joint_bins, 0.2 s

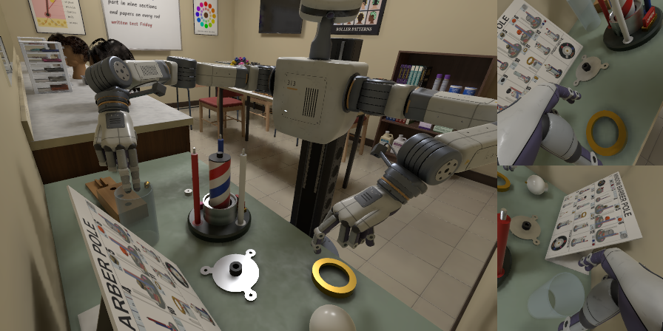R joints 96 19 -93 48 117 -63 -40, 716 -75 190, 0 0 -100, 43 90 0, 94, tips 15 -8 124, 24 101 126, 6 101 125, -9 40 66, -21 39 59. L joints 95 83 -102 112 97 -48 -14, 490 341 107, 0 0 -100, -76 64 0, 96, tips 15 12 123, 24 -105 125, 6 -106 125, -10 -41 66, -22 -39 60. Torso joints 575. Base. Camera 932 446 470, -69 -58 -44, -66 75 5

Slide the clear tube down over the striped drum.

124 128 128 129 126 131 127 249 128 128 128 128 128 128 128 128 128 128 128 128 128 128 128 128 128 128 128 128 128 128 255 128 128 128 128 128 128 128 128 128 128 128 128 128 128 128 128 128 128 128
